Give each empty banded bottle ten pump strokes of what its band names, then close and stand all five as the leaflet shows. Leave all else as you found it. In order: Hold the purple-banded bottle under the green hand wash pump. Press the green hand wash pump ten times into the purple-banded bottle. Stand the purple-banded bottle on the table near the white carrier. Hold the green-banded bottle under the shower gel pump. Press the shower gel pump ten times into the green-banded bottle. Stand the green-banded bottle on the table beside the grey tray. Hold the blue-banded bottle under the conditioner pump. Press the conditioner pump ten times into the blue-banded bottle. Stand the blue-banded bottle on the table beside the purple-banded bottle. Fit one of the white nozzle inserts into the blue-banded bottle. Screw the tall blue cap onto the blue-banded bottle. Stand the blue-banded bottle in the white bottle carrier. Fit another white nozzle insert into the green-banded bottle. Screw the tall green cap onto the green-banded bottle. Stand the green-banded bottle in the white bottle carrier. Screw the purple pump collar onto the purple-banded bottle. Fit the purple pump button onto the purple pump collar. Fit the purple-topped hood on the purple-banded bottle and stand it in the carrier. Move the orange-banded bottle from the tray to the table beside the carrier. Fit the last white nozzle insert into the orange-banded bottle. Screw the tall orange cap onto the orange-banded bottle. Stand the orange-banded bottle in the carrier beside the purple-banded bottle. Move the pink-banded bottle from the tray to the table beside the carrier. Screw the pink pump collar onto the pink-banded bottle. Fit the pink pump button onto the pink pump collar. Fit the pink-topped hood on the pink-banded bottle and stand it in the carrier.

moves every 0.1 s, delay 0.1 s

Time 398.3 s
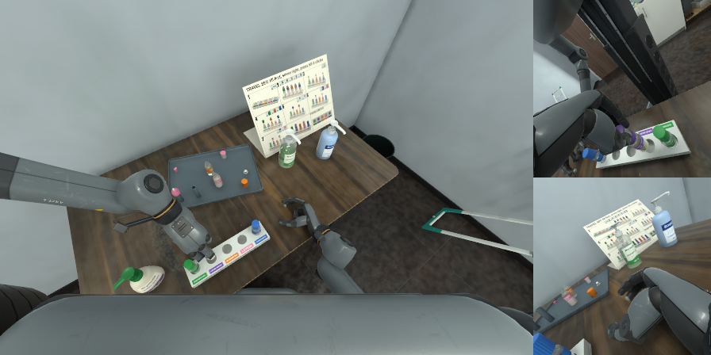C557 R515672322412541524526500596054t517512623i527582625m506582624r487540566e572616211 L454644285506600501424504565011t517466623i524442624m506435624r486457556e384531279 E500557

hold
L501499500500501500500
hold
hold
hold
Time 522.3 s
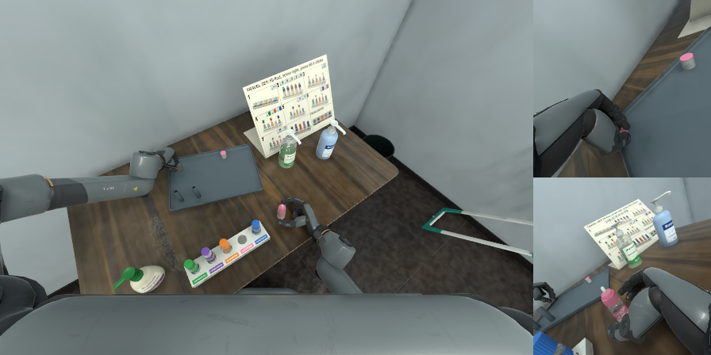C557 R515672322412541524526500596054t516511623i527582625m506582624r487540567e571616211 L409668372494599510511510401003t517465622i524447624m506444625r486457556e386567279 E500557

L554489475500514500500
L557488473500515500500e499492502
L559488472500516500500e501492505
L559489473500516500500
L559489473499516500500
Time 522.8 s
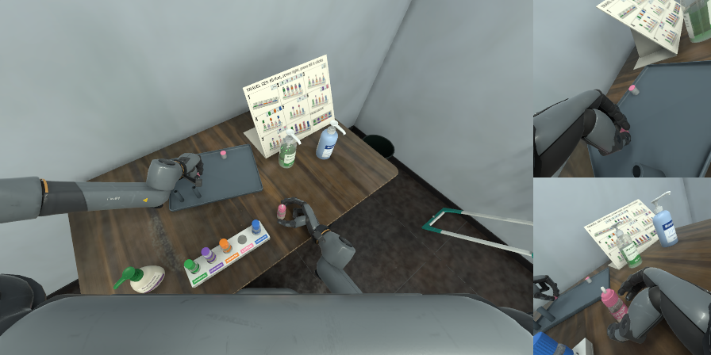C557 R515672322412541524526500596054t516511623i527582625m506582624r487540567e571616211 L438662358496599512483511402003t517465622i524447624m506444625r486457556e384563278 E500557

L559488472499516500500e508499512
L560488472500516499500e510500514
L560488472500516499500e513502516
L559488473499516500500e516504518
L559488473499516500500e520504521
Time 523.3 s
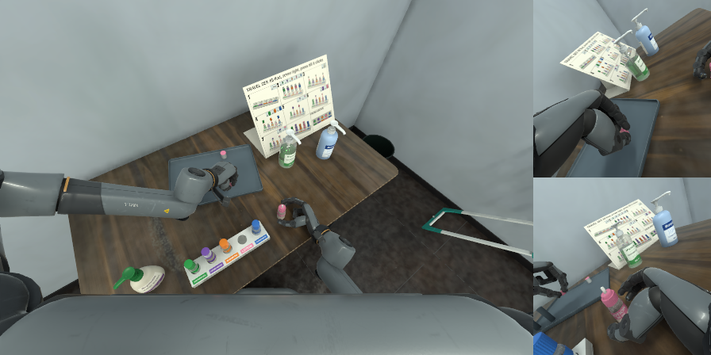C557 R515672322412541524526500596054t516511623i527582625m506582624r487540567e571616211 L471655342500599512455511412003t517465622i524447624m506444625r486457556e389563285 E500557

L558488473500515500500e523504522
L557488473500515500500e526503523
L554489475500514499500e528503522
L545491479500512500500t502489497i500505498m500506497
L532495485499509500500
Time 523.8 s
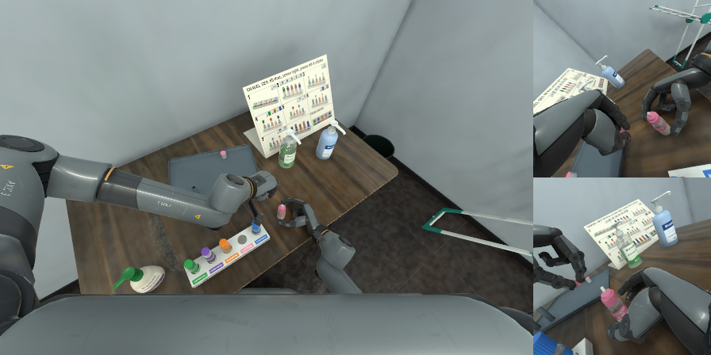C557 R515672322412541524526500596054t516511623i527582625m506582624r487540567e571616211 L503649327503599512431511428003t517465622i524447624m506444625r486457556e403566297 E500557

L518501491499506500500
L507508497500504499500
L501511500500502499500
hold
L500501500
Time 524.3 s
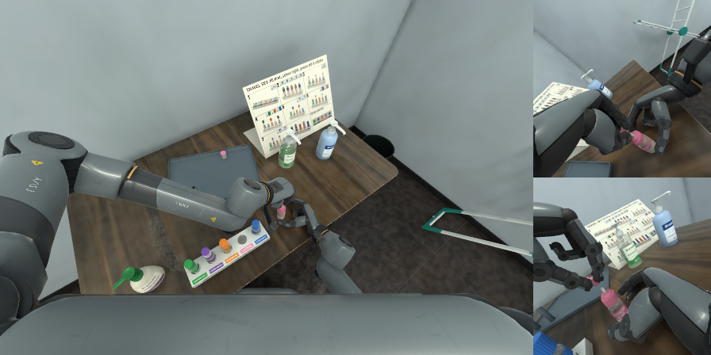C557 R515672322412541524526500596054t516511623i527582625m506582624r487540567e571616211 L512651323505599511423510437003t517464623i524446624m506444624r486457556e409568300 E500557

hold
hold
hold
hold
hold
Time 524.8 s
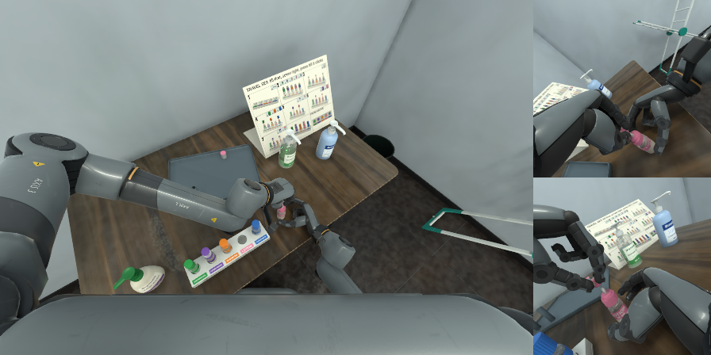C557 R515672322412541524526500596054t516511623i527582625m506582624r487540567e571616211 L512651323505599511423510437003t517464623i524446624m506444624r486457556e409569300 E500557

hold
hold
L502502499501501501500
L503505498501501502500
L502508499
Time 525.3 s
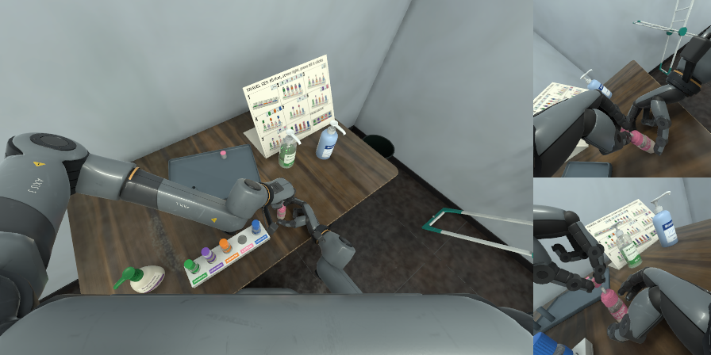C557 R515672322412541524526500596054t516511623i527582625m506582624r487540567e571616211 L513651323504599511423510437003t517464623i524446624m506444624r486457556e410569300 E500557

L501508499
L500505499
hold
hold
Rt500504500i500497500m500497500 L500504500
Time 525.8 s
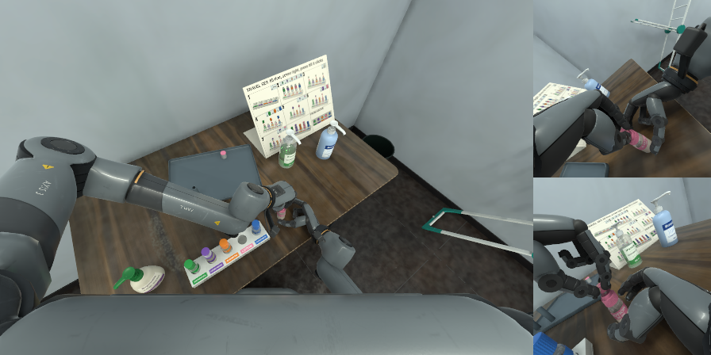C557 R515672322412541524526500596054t516511623i527582625m506582624r487540567e571616212 L513654322503599511423510437003t517464623i524446624m506444624r486457556e411571300 E500557

Rt501507500 L500507500
Rt502522497i499489499m500490498r500500498 L500506500
Rt500505500i500497500m500498500r500500499
Rt499495501i500501500m500501501r500500501 L499503501
Rt499490501r500500501 L499500500
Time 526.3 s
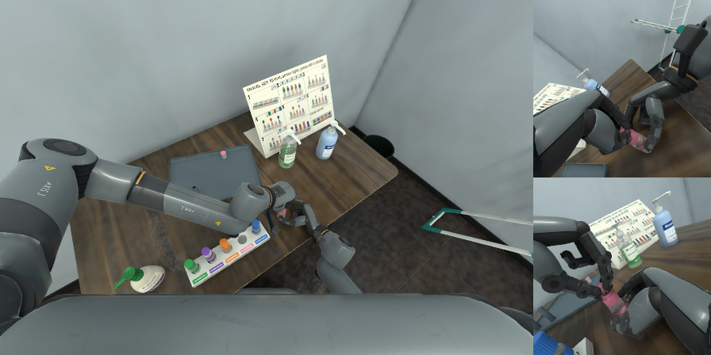C557 R515672322412541524526500596034t518524623i526574624m506575623r487540566e571616212 L514655323503599512423510437002t517464623i524446624m506445624r486457556e411572300 E500557

L499498500e501495503
Rt500498500 L500496500
L500496500
hold
hold
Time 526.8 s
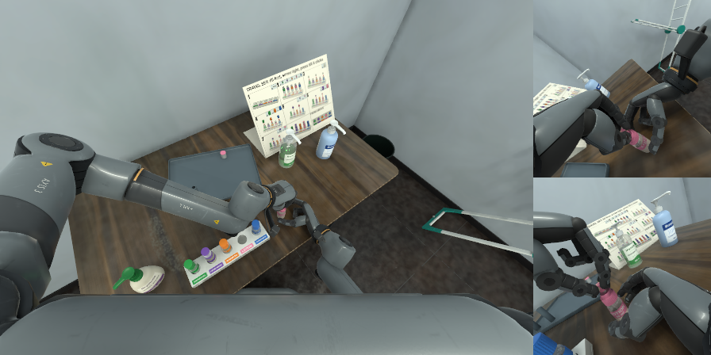C557 R515672322412541524526500596046t516515624i526578625m506578625r487540567e571616211 L513653322503599511423510437003t518464623i524446624m506444624r486457556e411570300 E500557

hold
hold
hold
hold
hold
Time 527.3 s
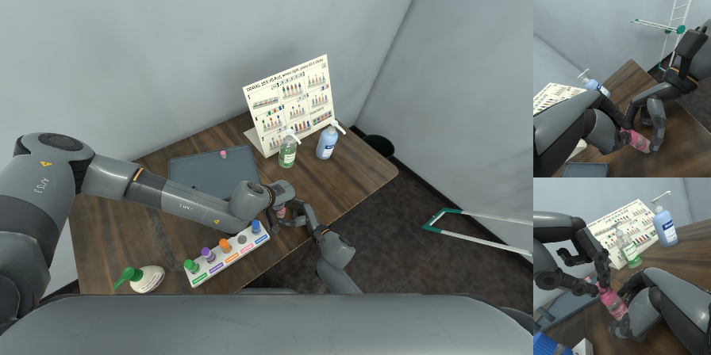C557 R515672322412541524526500596046t516515624i526578625m506578625r487540567e571616211 L513653322503599511423510437003t518464623i524446624m506444624r486457556e411570300 E500557

hold
hold
hold
hold
hold
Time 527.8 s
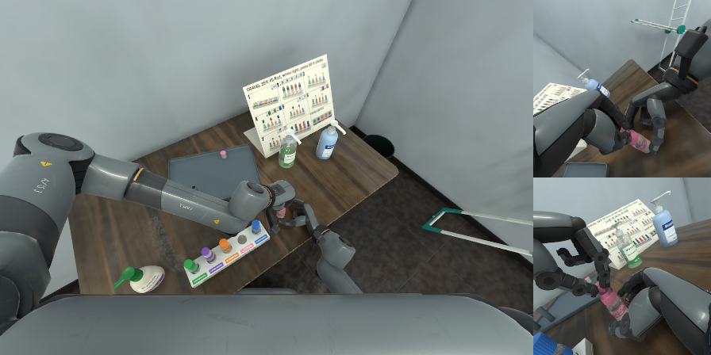C557 R515672322412541524526500596046t516515624i526578625m506578625r487540567e571616211 L513653322503599511423510437003t518464623i524446624m506444624r486457556e411570300 E500557

hold
hold
hold
hold
R499500500t500504500i500496500m500496500 L500502500
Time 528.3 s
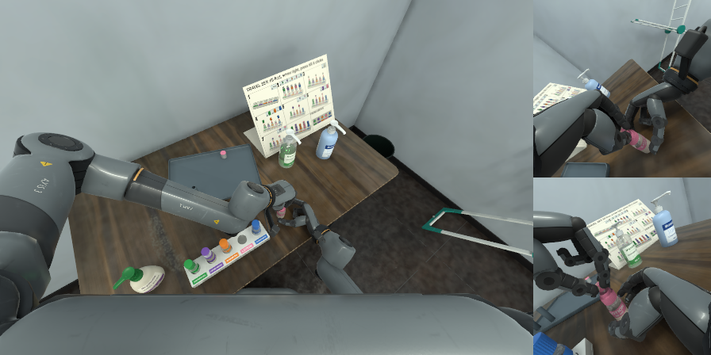C557 R515672322412541524526500596046t516515624i526578625m506578625r487540567e571616211 L513653322503599511423510437003t518464623i524446624m506444624r486457556e411570300 E500557

R497500501t501511499i500495500m500495499r500500499 L500504500t500492497i500503499m500505498
Rt500502500i500498500m500498500r500500501 Lt500497499i500501499m500502499
Rt500504500i500495500m500495500r500500501 Lt500501500i500499500m500499500
Rt500503500 Lt500501500i500499500
Ri500495500m500495500 Lt500502500i500498500m500498500
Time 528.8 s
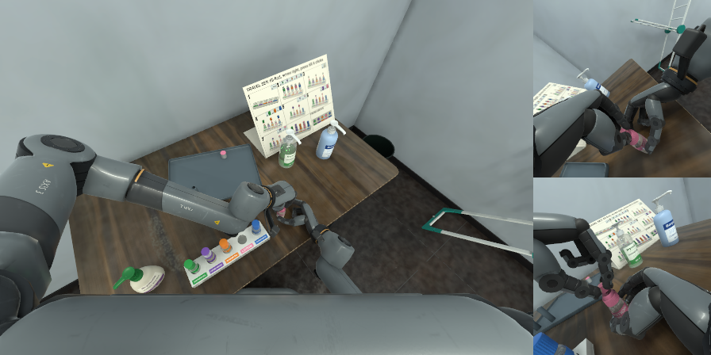C557 R514672322412541524526500596036t517521624i526573625m506573625r487540567e571616212 L513654322503599511423510437005t517466623i524445624m506444624r486457556e411570300 E500557

Rt500504500i500495500m500495500 Lt500502500i500498500m500497500
Rt500499500i500495500m500495500 Lt500506500i501493500m500492500r500501502
Ri500495500m500498500 Lt500506500i501489500m500490500r500501505
Ri500495500m500500499 Lt500503500r500501505
Ri500497500 L500500500i500496500m500498500r500501505
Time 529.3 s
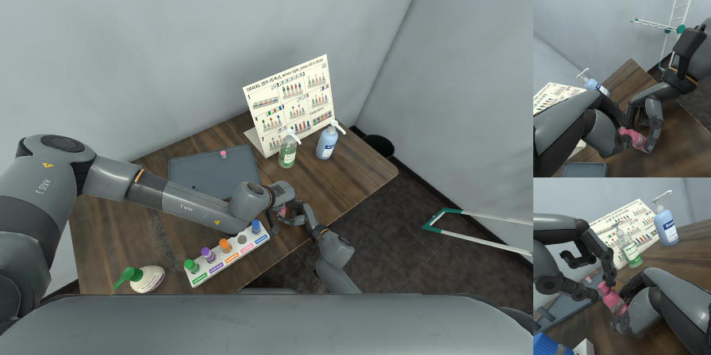C557 R514672322412541524526500596027t517522624i525565625m506567625r487540567e571616212 L513654322503599511423510437018t517471623i525438624m506436624r487458559e411570300 E500557

Rt502521495i499492497m500490497r500500498 Lr500501505
Rt504539485i499483493m500481492r500500497 Lt500501500r500501504
Rt504535487i499484494m500484493r500500498 L500499500r500501503
Rt501510498i500495499m500496498r500500501 L500493500
Rt500496500i500501500m500503500r500500502 L499486500t500500501i500500501
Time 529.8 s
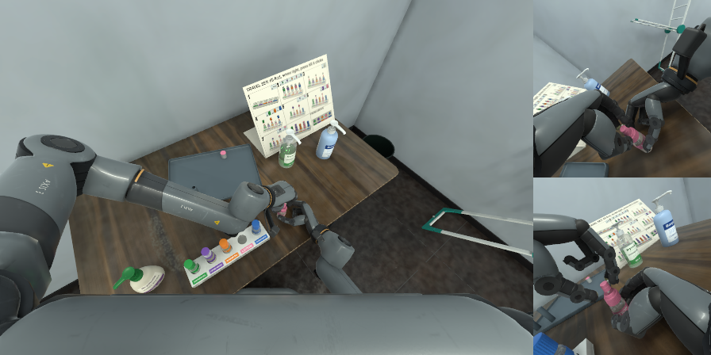C557 R514672322412541524526500596022t517526623i525563624m506565624r487540565e571616212 L513654322503599511423510437022t517472623i525434624m506434624r487460566e411570300 E500557

Rt500495500i500502500m500503500r500500502 L496483500
Rt500495500i500502500m500504500 L492483500
Rt500496500i500502500m500503500 L479489500
Rt500494500i501507500m500506500 L466495500e474485486
Rt500490500i501515500m500511500 L457499500
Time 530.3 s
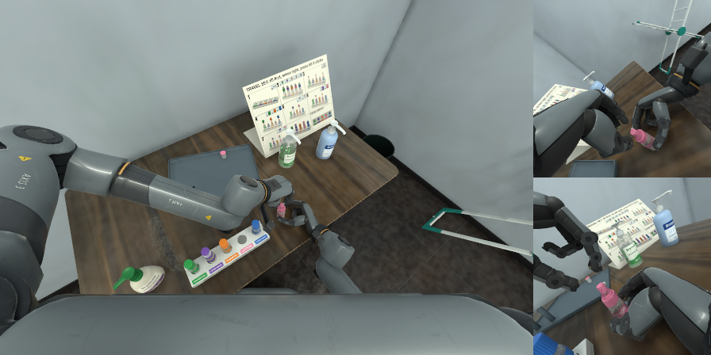C557 R514672322412541524526500596032t517520623i525566625m506569624r487540567e570616212 L508646322503599511423510437022t517472624i525434625m506434624r487460566e405564299 E500557

Ri501514500m500511501 L455500500
Rt500496501 L465500499
R501499500t500499500 L479500500
R508497498 L491500500
R518495496
